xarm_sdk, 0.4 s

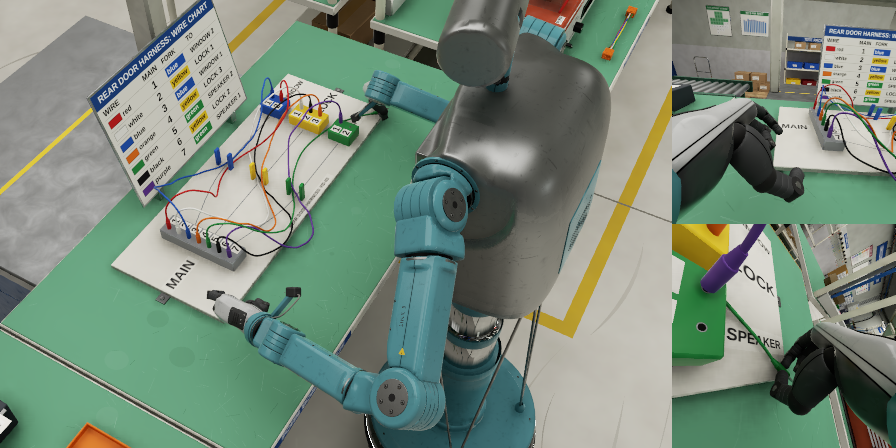R 423 -355 10, -18 -25 -95, 73 -68 4, 0, tips 17 36 105, 19 56 108, 6 44 69. L 383 348 94, 35 -66 -67, -93 -34 -15, 39, tips 15 -10 115, 15 -84 116, 6 -44 74. Base. Camera -252 1070 1443, 32 -56 -77, -87 -49 -1
right.set_servo_cartesian([423.5, -355.0, 10.3, 177.4, 17.9, 46.5])
right.set_gripper_position(0)
right.move_thumb(17.5, 35.8, 105.4)
right.move_index(19.0, 55.6, 107.5)
right.move_middle(6.4, 43.7, 69.5)
left.set_servo_cartesian([382.5, 347.8, 94.0, -167.1, -46.9, -79.1])
left.set_gripper_position(346)
left.move_thumb(14.8, -9.7, 115.2)
left.move_index(15.0, -84.0, 116.3)
left.move_middle(6.2, -43.6, 73.9)
base.move(0.0, 0.0, 0.0)

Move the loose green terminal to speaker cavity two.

right.set_servo_cartesian([433.5, -349.5, 30.9, 176.6, 18.2, 54.6])
right.move_thumb(18.1, 39.5, 104.3)
right.move_index(19.7, 51.6, 105.3)
right.move_middle(6.4, 43.7, 65.5)
left.set_gripper_position(351)
left.move_thumb(14.2, -9.8, 115.7)
left.move_index(15.8, -84.4, 116.7)
left.move_middle(6.1, -43.6, 74.1)
base.move(0.1, 0.0, 0.0)
